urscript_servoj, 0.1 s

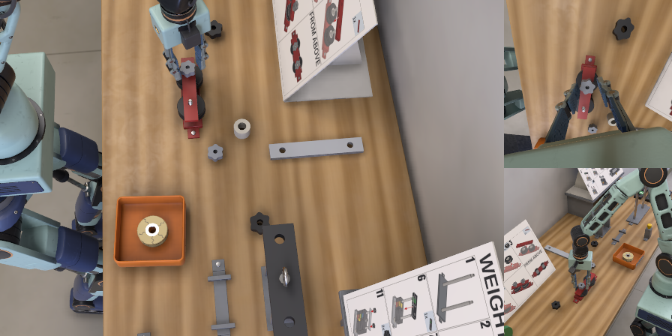R joints 18 21 46 126 -24 41 -68, 376 140 72, 0 -1 -100, 92 39 0, 43. Torso joints 375. Base. Camera 426 -569 1183, 5 39 -92, 100 -10 1
servoj([0.3178, 0.3741, 0.8045, 2.2051, -0.4237, 0.7146, -1.1939])
rq_move(176)
set_torso([0.375])
set_base([0.000, 0.000, 0.0000])

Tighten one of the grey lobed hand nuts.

servoj([0.4147, 0.4175, 0.9240, 2.2080, -0.5131, 0.7352, -1.5507])
